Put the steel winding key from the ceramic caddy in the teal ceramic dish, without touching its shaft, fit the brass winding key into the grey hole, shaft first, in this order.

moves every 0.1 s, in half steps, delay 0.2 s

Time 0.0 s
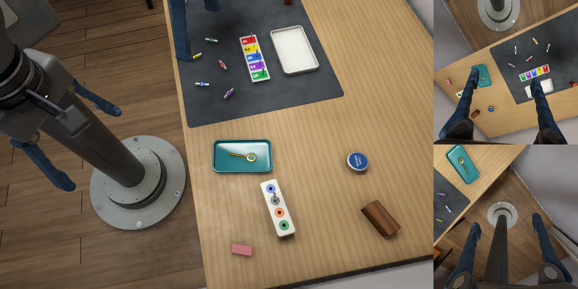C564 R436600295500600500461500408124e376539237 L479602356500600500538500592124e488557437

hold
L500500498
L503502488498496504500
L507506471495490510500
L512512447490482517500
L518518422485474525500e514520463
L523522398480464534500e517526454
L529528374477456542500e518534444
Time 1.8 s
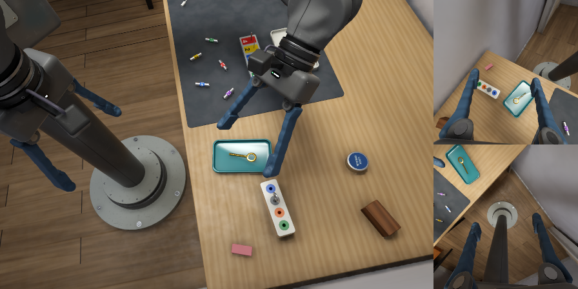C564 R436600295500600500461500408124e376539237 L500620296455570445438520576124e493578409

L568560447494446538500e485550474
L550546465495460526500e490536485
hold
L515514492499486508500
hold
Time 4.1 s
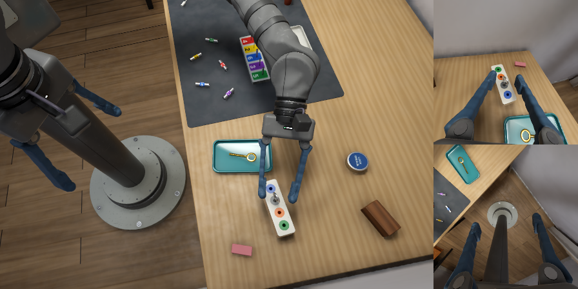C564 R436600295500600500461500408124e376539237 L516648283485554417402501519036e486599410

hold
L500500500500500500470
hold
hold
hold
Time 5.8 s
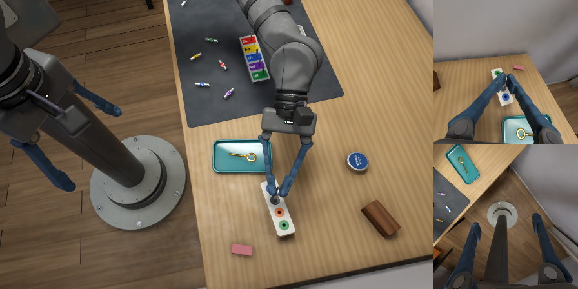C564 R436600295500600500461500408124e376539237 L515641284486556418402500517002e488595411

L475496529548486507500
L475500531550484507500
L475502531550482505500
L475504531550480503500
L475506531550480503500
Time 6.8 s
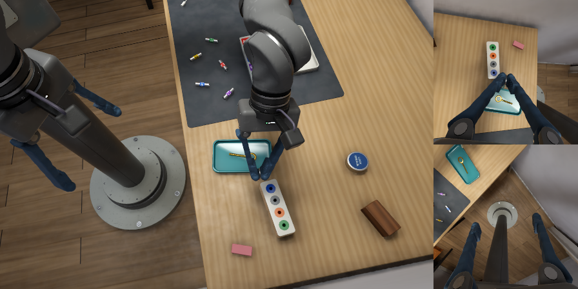C564 R436600295500600500461500408124e376539237 L506639294493591459401489492002e494574402

L475516531549476495500
L473518531549476495500
L473522531547476493500
L473524531547476491500
L473526531547476489500
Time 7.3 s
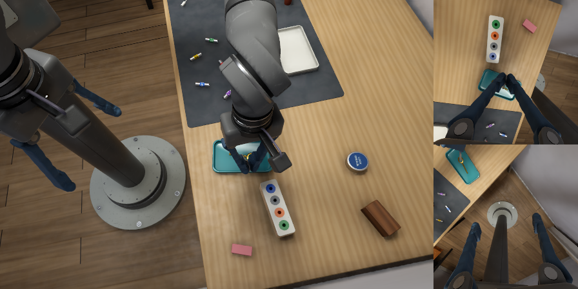C564 R436600295500600500461500408124e376539237 L501642300498599488403495475002e494567390

L475528531548476487500
L473530531546478487500
L475532529546478485500
L475532529544478485500
L475532527542480484500
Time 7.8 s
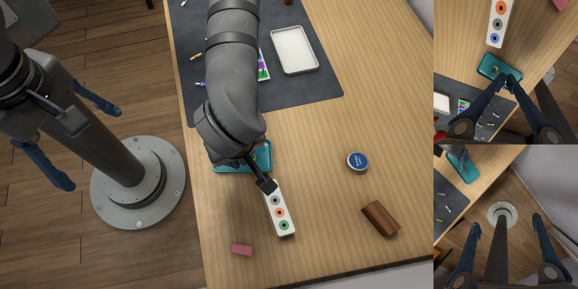C564 R436600295500600500461500408124e376539237 L496647305504598518409511461002e491563374

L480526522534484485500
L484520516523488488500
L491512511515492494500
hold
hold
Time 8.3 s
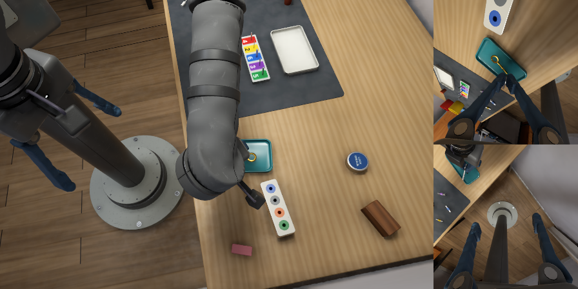C564 R436600295500600500461500408124e376539237 L491653310509590543416530455002e485564360

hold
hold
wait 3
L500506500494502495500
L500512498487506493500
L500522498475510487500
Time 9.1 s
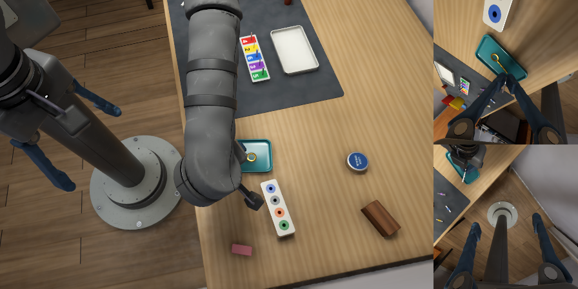C564 R436600295500600500461500408124e376539237 L491654311509588546417533455002e484564358

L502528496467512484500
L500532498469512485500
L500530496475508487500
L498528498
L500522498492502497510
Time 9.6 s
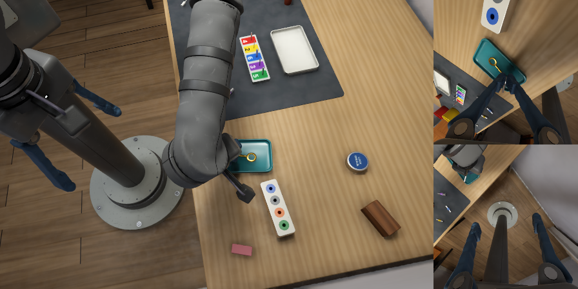C564 R436600295500600500461500408124e376539237 L491658311519593533417533455002e487566366

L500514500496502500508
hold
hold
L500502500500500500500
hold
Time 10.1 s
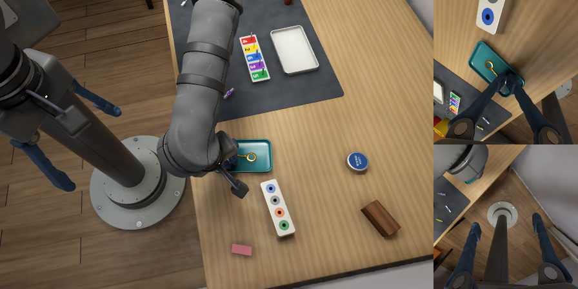C564 R436600295500600500461500408124e376539237 L491661310522594526417532455006e489568370

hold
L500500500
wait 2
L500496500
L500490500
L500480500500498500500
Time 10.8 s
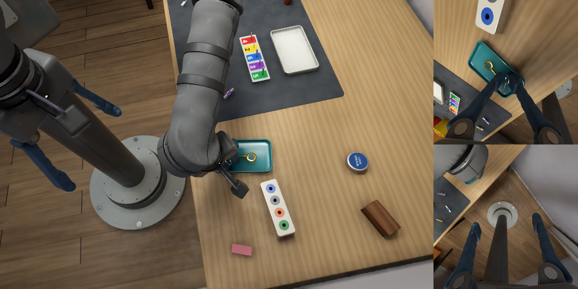C564 R436600295500600500461500408124e376539237 L491662310522594526417532455014e489569370

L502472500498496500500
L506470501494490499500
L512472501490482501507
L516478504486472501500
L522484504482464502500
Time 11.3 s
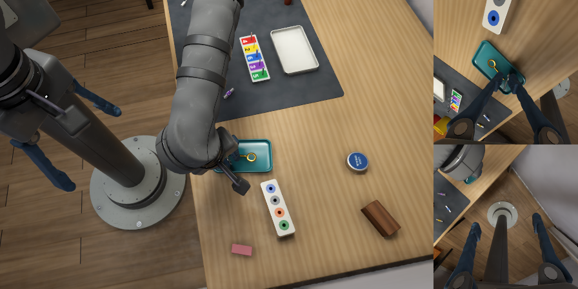C564 R436600295500600500461500408124e376539237 L491658310522594525418532452014e489567370

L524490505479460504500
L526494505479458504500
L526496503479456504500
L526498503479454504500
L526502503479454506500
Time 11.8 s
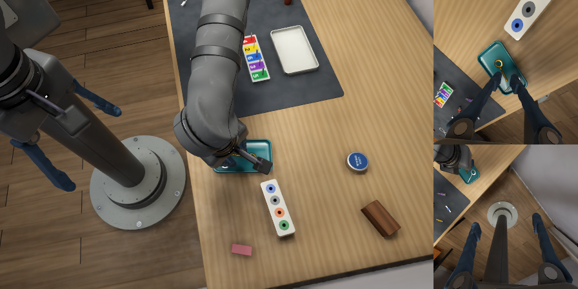C564 R436600295500600500461500408124e376539237 L495655311515597518432524431021e491567378

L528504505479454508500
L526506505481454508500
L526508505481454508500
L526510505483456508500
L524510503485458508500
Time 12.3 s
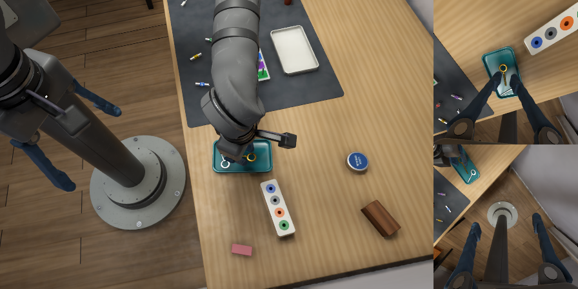C564 R436600295500600500461500408124e376539237 L500655312507599509455511411021e493572387

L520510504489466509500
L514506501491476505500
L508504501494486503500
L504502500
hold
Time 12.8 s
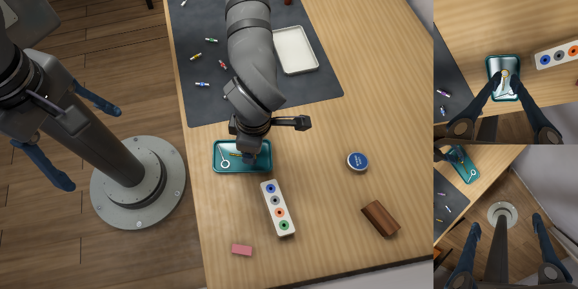C564 R436600295500600500461500408124e376539237 L504657312501600501477501403021e493576393

hold
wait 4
L500510500500498500500
L500520498
L500528496502496500500
L500532496
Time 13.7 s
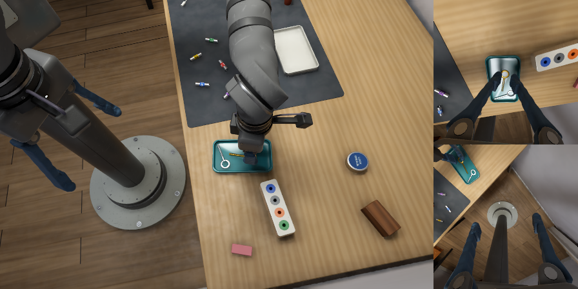C564 R436600295500600500461500408124e376539237 L504657312500600500479500402021e493577394

L500526498
L500520500500498500500
L502512500
L502510500
hold
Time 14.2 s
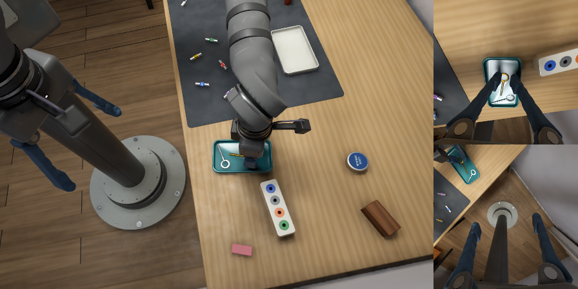C564 R436600295500600500461500408124e376539237 L504662312500600501481501402021e492579392

L502508504
L501508506
L501508508
L503508510
L503508510
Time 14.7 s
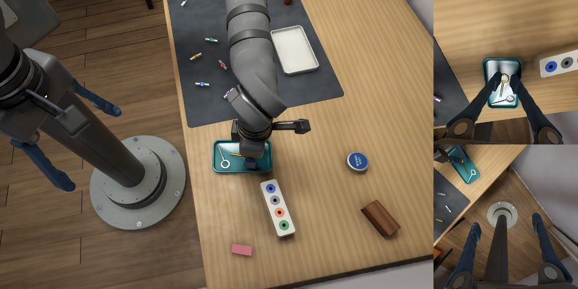C564 R436600295500600500461500408124e376539237 L504663312500600500481500402020e492580393

L501508508
hold
hold
L500504502500500500494
hold
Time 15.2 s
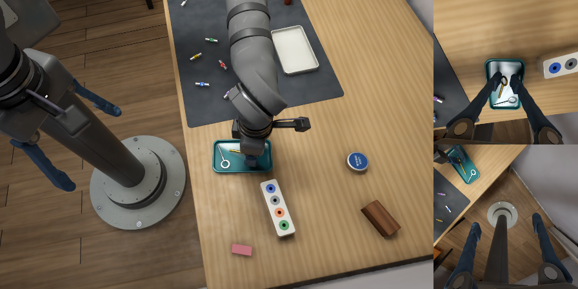C564 R436600295500600500461500408124e376539237 L505664314500600500481500402021e492580394

hold
L500504504500500500490
hold
hold
L500502502500500500504
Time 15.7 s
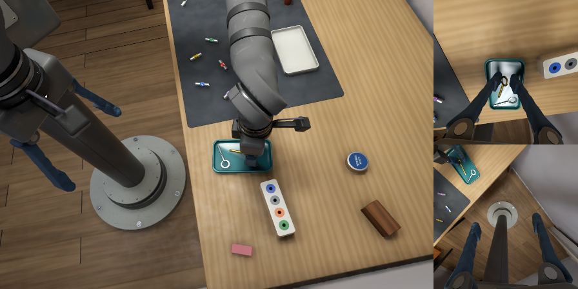C564 R436600295500600500461500408124e376539237 L505664314500600500481500402013e492580394

hold
L500502500500500500497
L500504500
L500504500502500500495
hold
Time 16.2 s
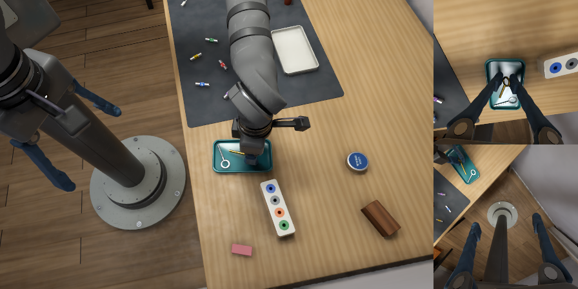C564 R436600295500600500461500408124e376539237 L505664314500600500481500402015e492580394

L500504500500500500496
L500502500500500502504
L500500502501500506500
L500500500503500512500
L498498502504500517500
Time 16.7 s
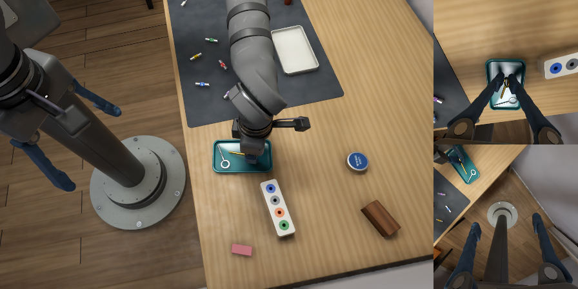C564 R436600295500600500461500408124e376539237 L505664314500600500481500402009e492580394

L498498500504500517500
L498498500503500512500
hold
hold
L500500498500500502490
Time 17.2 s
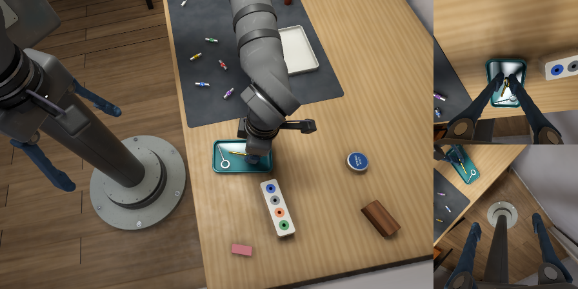C564 R436600295500600500461500408124e376539237 L505664314491600502481501402010e492580392

hold
L500498500
L500498500
hold
hold
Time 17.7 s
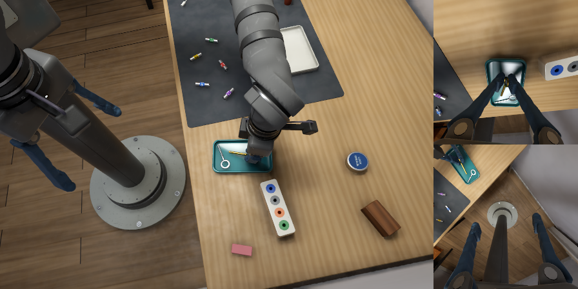C564 R436600295500600500461500408124e376539237 L505664314489599502481500402002e492580391

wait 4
L500496500
L500490500
L502478496496504500500
L503470490492510499500
L504462482486520501500
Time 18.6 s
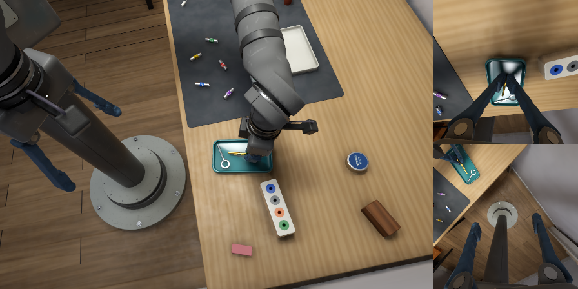C564 R436600295500600500461500408124e376539237 L505663314489599502481500402002e492580392

L505458474480528500500
L508458467476536499500
L510458465474538499500
L510460461472540497500
L510462461470542495500
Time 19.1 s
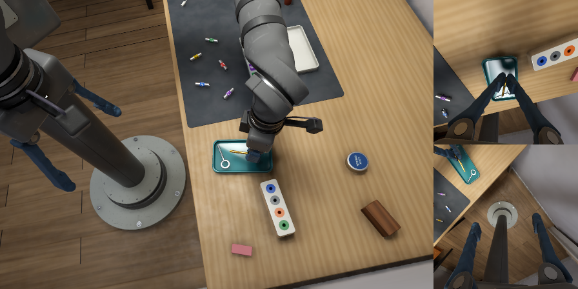C564 R436600295500600500461500408124e376539237 L505656311490599495469492405002e493577394

L508466461468542495500
L508468461469542493500
L508470461471540493500
L508470461471540491500
L508472461469540489500
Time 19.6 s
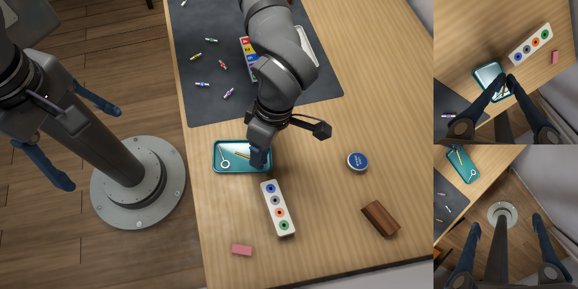C564 R436600295500600500461500408124e376539237 L507649303489597479445477420002e493577397

L510476461469540487500
L510478461469540487500
L510480461469538485500
L510482461469538485500
L510484461470538483500
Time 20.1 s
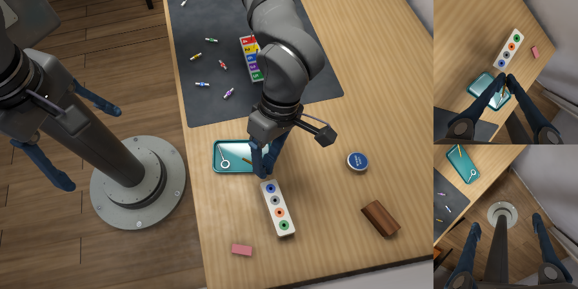C564 R436600295500600500461500408124e376539237 L509644296488593464424468443002e493578399

L508486461468538480500
L508490461468536478500
L508492461468534478500
L510492461468534478500
L510496461470534477500
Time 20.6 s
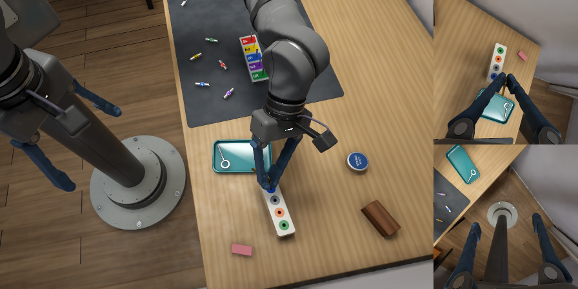C564 R436600295500600500461500408124e376539237 L510641288487585450409469471002e493581400

L510496461469534475500
L508498463469532473500
L508498463469530473500
L510502465471528473500
L510502465473526475500
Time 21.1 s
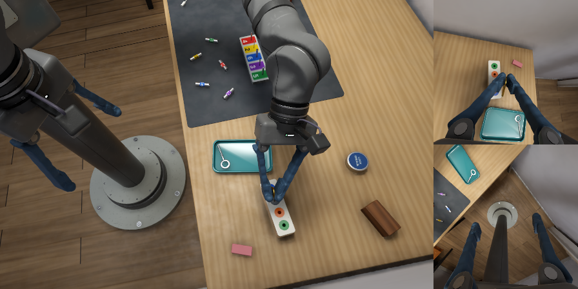C564 R436600295500600500461500408124e376539237 L512640281487576436402481497002e491586401

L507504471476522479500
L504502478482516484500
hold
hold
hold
